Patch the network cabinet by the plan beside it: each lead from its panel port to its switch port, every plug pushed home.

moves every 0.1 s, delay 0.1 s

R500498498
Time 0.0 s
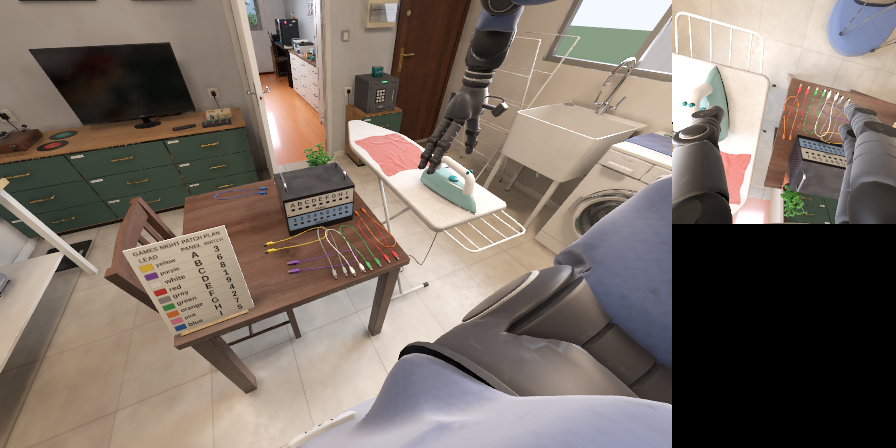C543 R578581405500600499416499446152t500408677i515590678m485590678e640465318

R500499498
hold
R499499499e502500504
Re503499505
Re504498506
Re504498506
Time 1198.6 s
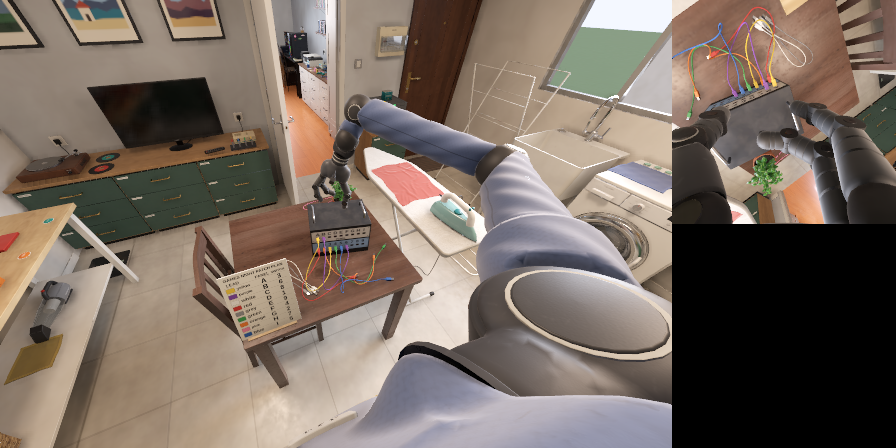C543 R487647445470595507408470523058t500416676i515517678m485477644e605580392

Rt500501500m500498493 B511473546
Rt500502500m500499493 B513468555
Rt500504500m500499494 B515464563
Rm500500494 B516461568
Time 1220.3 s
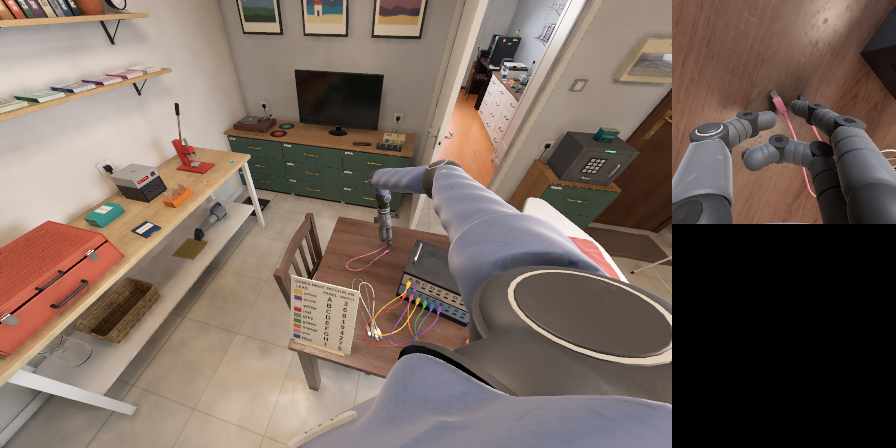C544 R564739466513596476507475403000t500480669i515517678m485475619e574596396

R499505498
R500502498
hold
R500498497
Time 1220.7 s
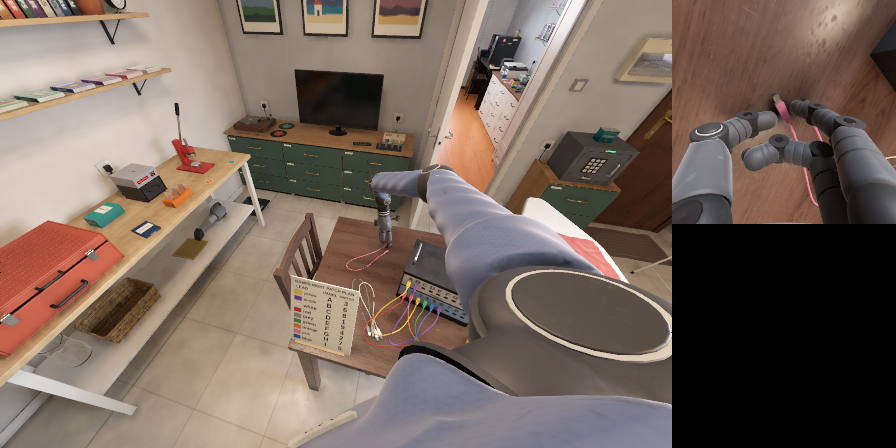C544 R564742466513596476508475404000t500480669i515517678m485475619e571598395

hold
hold
R500500497
R500502497
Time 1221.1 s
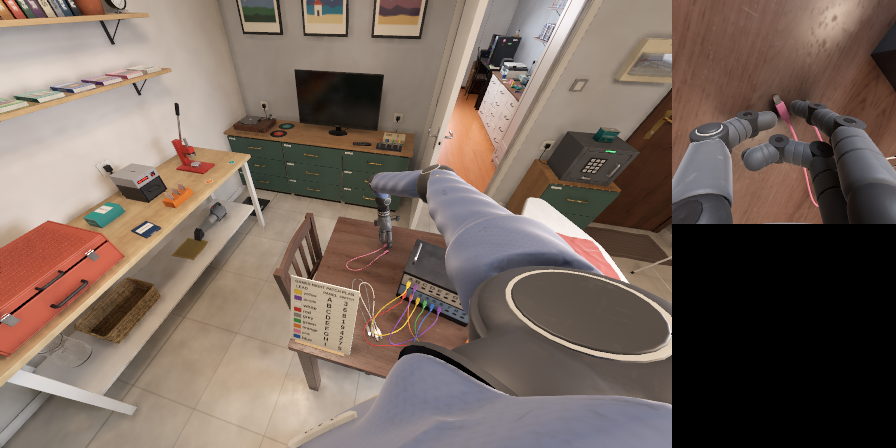C544 R564742466513596476508475403000t500480669i515517678m485475619e571598395

hold
hold
hold
hold
R500499497
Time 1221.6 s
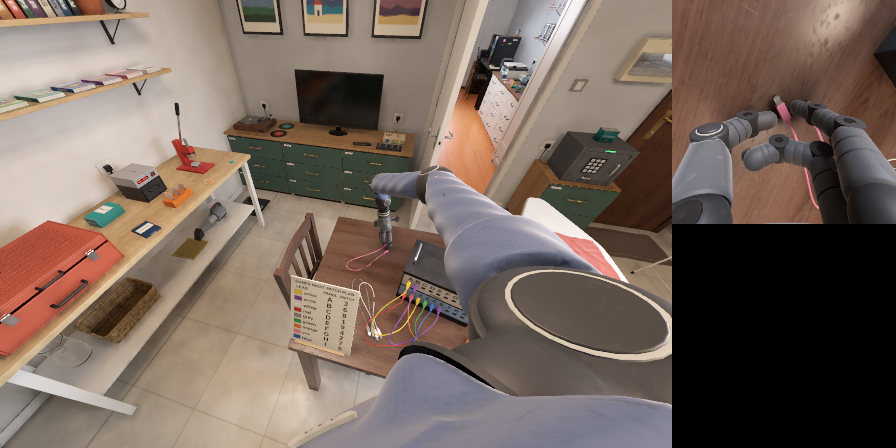C544 R564743466513596476508475403000t500480669i515517678m485475619e571599395

R500500497
R499500497
hold
Rt500502497
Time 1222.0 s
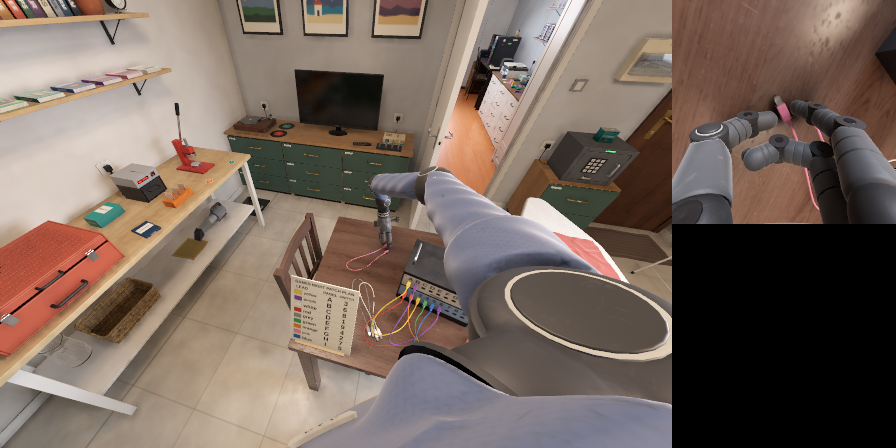C544 R563743466513596476508475403000t500481667i515517678m485475619e570600395

Rt500500497
Rt500501497
R500499497t500500501
R500500497t500500502
Rt500499502i500499499
Rt500499502
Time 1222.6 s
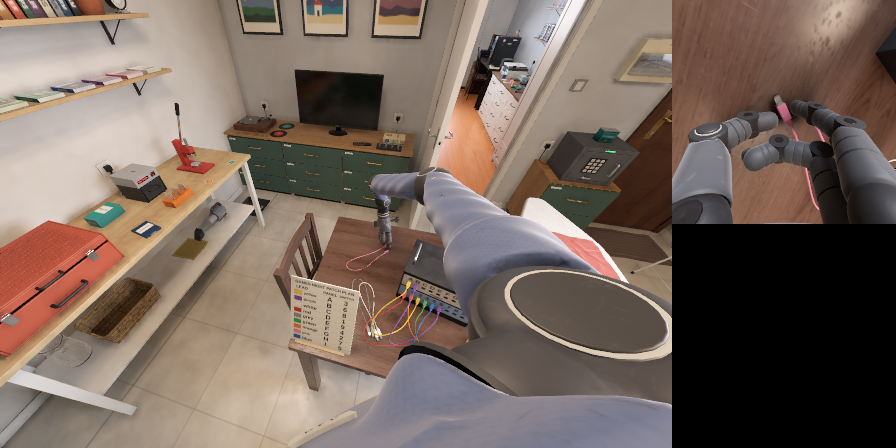C543 R563744466513596476508475404000t500481667i515517678m485475619e569600396

Ri500498499
Rt500499500i500498500
Rt500500498
R500500497t500499497i500498501
Rt500501498
Rt500500501i500498502
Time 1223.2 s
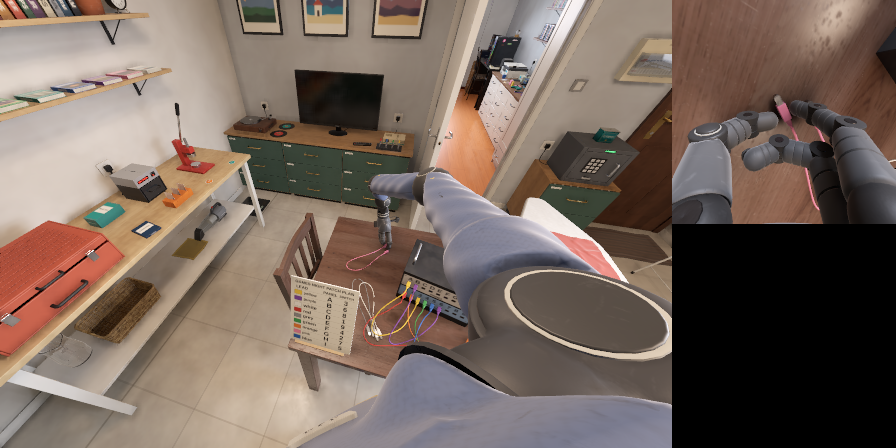C543 R563744466513596476508475404000t500481665i515516678m485475619e569600396

R500501497t500500503
Ri500499501
Rt500499502i500500501
Rt500507501i500497500
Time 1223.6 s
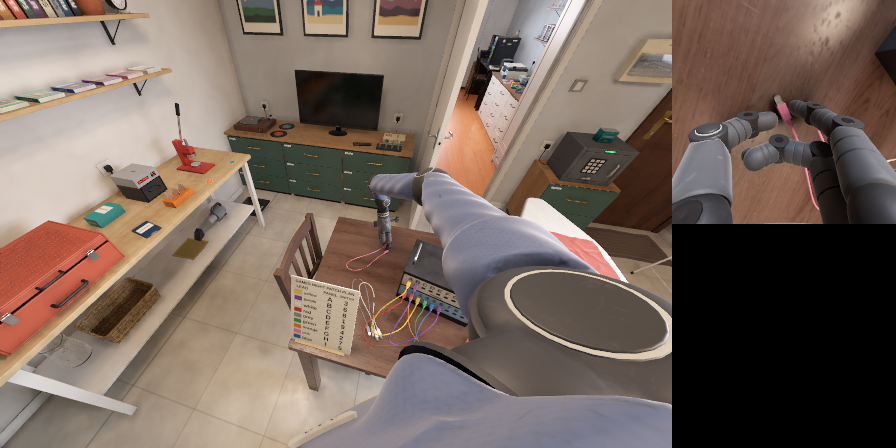C543 R564743467513596476508475404000t500481668i515516679m485475619e568601396

Rt500507500i500482492
Rt500509498
Rt500503500
Rt500505497
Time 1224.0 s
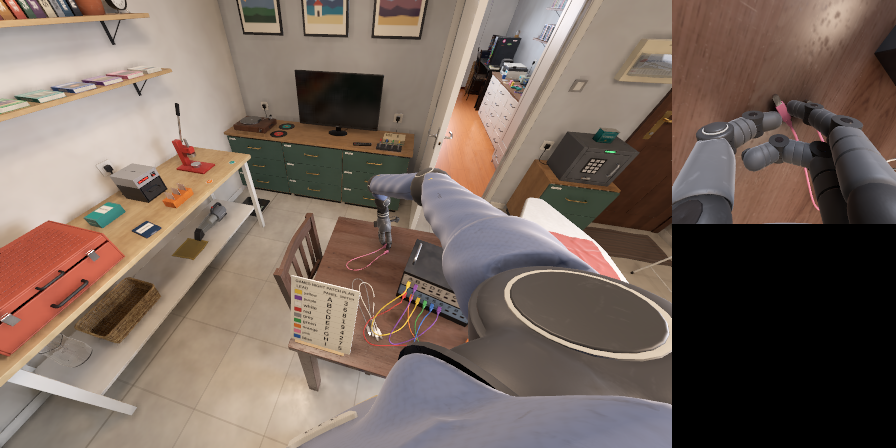C543 R564744466513596476508475404000t500486669i515511676m485475619e568601396

Rt500505496
Rt500504496
hold
Rt500506496
